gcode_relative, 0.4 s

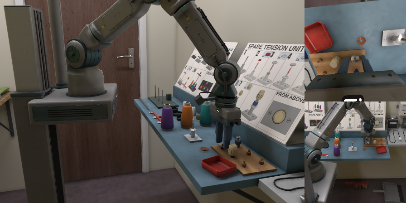R 534 -292 33, -1 0 -100, -17 99 1, 38. Base. Camera 255 -1034 365, 7 97 -25, 100 -7 -1

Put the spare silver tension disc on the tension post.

G91 G1 X0.1 Y0.0 Z-1.2 A-0.2 B-0.4 C0.0 S0.0
